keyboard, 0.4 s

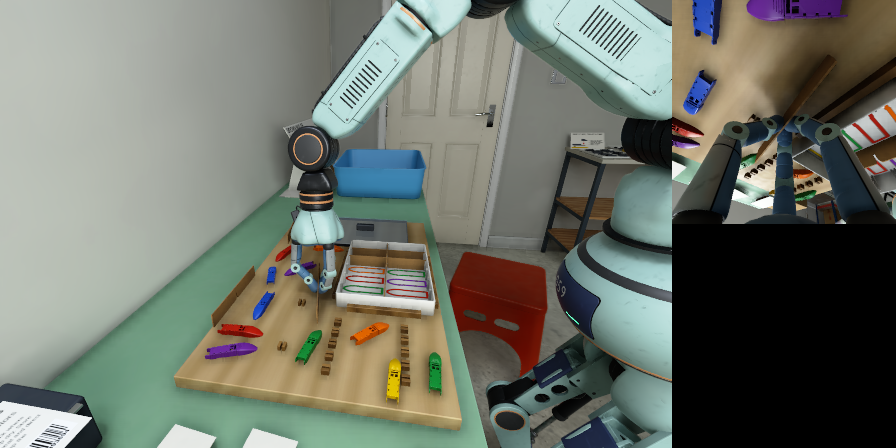R -37 337 506, 0 99 -14, 100 0 2, 0, tips 0 -8 146, 5 4 145, -5 4 145. Base. Camera 1181, -1 39 92, 100 2 0

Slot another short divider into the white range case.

> d12 r42 s1 i1 q11 z35
